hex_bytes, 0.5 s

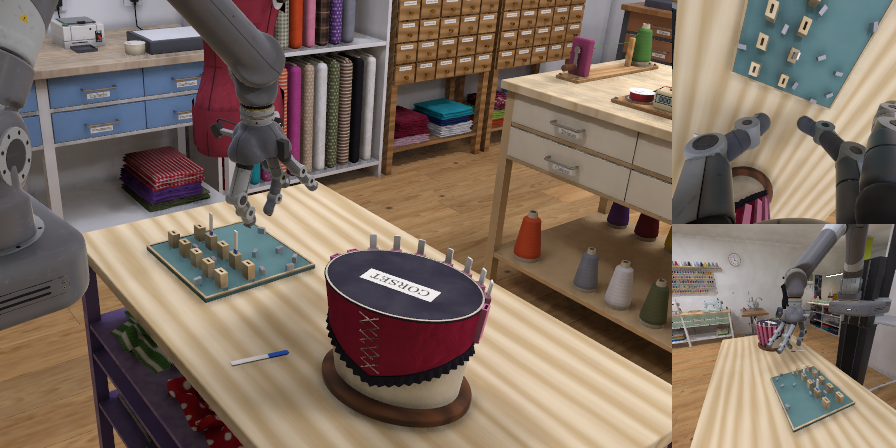R -120 577 1289, 1 100 6, 56 -5 83, 32, tips 0 -29 176, 30 115 165, 0 27 178, -30 125 157. Base. Camera 1520, 2 42 91, 100 -4 0

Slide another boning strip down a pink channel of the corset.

B128B29927D477BB8AC9380080080080081F7F0800800800800800800800800800
